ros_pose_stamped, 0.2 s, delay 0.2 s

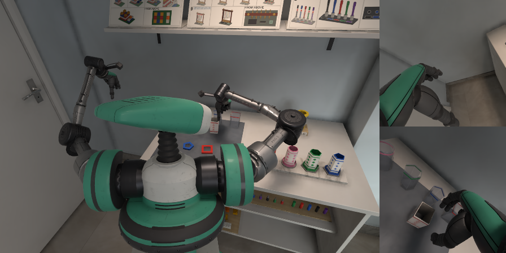R 626 -229 133, -1 0 -100, 97 -24 -1, 58, tips 15 10 124, 24 84 125, 6 84 125, -10 40 66, -22 39 59. L 669 328 286, 0 0 -100, -100 0 0, 96, tips 15 12 123, 21 -106 124, 4 -106 125, -13 -107 122, -28 -104 102. Base. Camera -359 -80 784, 81 2 -59, -2 -100 -5
right_pose: {position: {x: 0.6257, y: -0.2290, z: 0.1332}, orientation: {x: -0.788, y: -0.616, z: 0.003, w: 0.004}}
right_gripper: {position: 0.0584}
right_thumb: {thumb_x: 0.0152, thumb_y: 0.0103, thumb_z: 0.1242}
right_index: {index_x: 0.0235, index_y: 0.0836, index_z: 0.1251}
right_middle: {middle_x: 0.0060, middle_y: 0.0837, middle_z: 0.1252}
right_ring: {ring_x: -0.0098, ring_y: 0.0402, ring_z: 0.0658}
right_little: {little_x: -0.0216, little_y: 0.0394, little_z: 0.0594}
left_pose: {position: {x: 0.6693, y: 0.3275, z: 0.2862}, orientation: {x: 0.706, y: -0.708, z: -0.001, w: 0.001}}
left_gripper: {position: 0.0960}
left_thumb: {thumb_x: 0.0151, thumb_y: 0.0120, thumb_z: 0.1231}
left_index: {index_x: 0.0211, index_y: -0.1057, index_z: 0.1242}
left_middle: {middle_x: 0.0040, middle_y: -0.1062, middle_z: 0.1253}
left_ring: {ring_x: -0.0125, ring_y: -0.1069, ring_z: 0.1216}
left_little: {little_x: -0.0281, little_y: -0.1044, little_z: 0.1022}
base: {forward: 0.0000, left: 0.0000, turn_left: 0.000}

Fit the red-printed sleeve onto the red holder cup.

right_pose: {position: {x: 0.6492, y: -0.2034, z: 0.1229}, orientation: {x: -0.784, y: -0.620, z: 0.002, w: 0.003}}
right_gripper: {position: 0.0586}
right_thumb: {thumb_x: 0.0155, thumb_y: 0.0103, thumb_z: 0.1242}
right_index: {index_x: 0.0235, index_y: 0.0838, index_z: 0.1251}
right_middle: {middle_x: 0.0060, middle_y: 0.0839, middle_z: 0.1253}
right_ring: {ring_x: -0.0099, ring_y: 0.0402, ring_z: 0.0660}
right_little: {little_x: -0.0215, little_y: 0.0393, little_z: 0.0596}
left_pose: {position: {x: 0.6690, y: 0.3276, z: 0.2865}, orientation: {x: 0.706, y: -0.708, z: -0.001, w: 0.001}}
base: {forward: 0.0000, left: 0.0002, turn_left: 0.000}
